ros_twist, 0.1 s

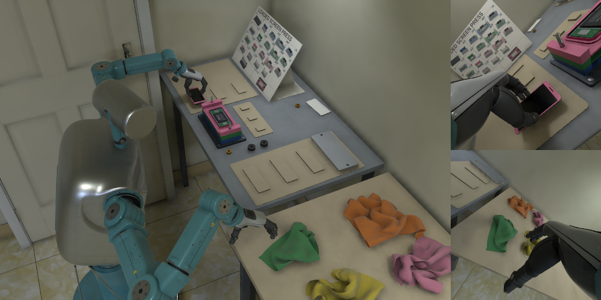R 474 -370 194, 0 0 -100, 100 0 0, 96, tips 15 -12 123, 21 106 124, 4 106 125. L 475 583 48, 0 0 -100, -99 -14 0, 42, tips 15 -19 124, 21 -75 125, 4 -78 125. Base. Camera 229 -1176 1318, 15 72 -68, 97 -23 -2

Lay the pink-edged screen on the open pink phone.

right_twist: {linear: {x: 0.000, y: 0.000, z: 0.000}, angular: {x: 0.00, y: 0.00, z: 0.00}}
right_gripper: {position: 0.096}
right_thumb: {thumb_x: 0.000, thumb_y: 0.000, thumb_z: 0.000}
right_index: {index_x: 0.000, index_y: 0.000, index_z: 0.000}
right_middle: {middle_x: 0.000, middle_y: 0.000, middle_z: 0.000}
left_twist: {linear: {x: 0.027, y: -0.066, z: 0.091}, angular: {x: 0.00, y: 0.00, z: 0.00}}
left_gripper: {position: 0.027}
left_thumb: {thumb_x: 0.000, thumb_y: 0.000, thumb_z: 0.000}
left_index: {index_x: 0.000, index_y: 0.000, index_z: 0.000}
left_middle: {middle_x: 0.000, middle_y: 0.000, middle_z: 0.000}
cmd_vel: {linear: {x: 0.000, y: 0.000}, angular: {z: 0.00}}
